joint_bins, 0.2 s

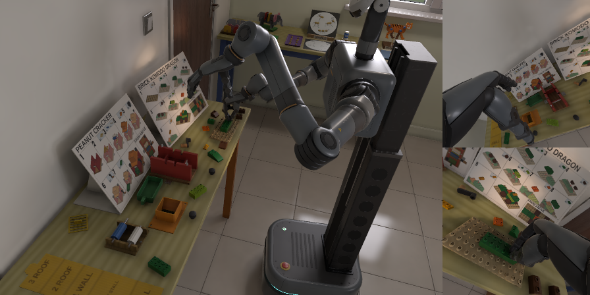R joints 1 56 -35 123 11 -63 70, 499 -242 42, 5 11 -99, 98 -21 2, 0, tips 16 40 124, 24 51 124, 6 47 120, -13 41 61. L joints 51 74 -17 124 72 -98 51, 539 247 424, 0 0 -100, -100 0 0, 96, tips 17 13 122, 29 -106 123, 6 -107 125, -18 -107 121. Torso joints 656. Camera 424 1286 977, 5 -81 -59, -99 -12 7

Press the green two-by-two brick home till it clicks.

128 129 129 129 131 129 128 0 128 131 127 128 126 127 128 127 128 128 128 127 128 128 128 128 128 128 128 255 128 128 128 128 128 128 128 128 128 128 128 128 128
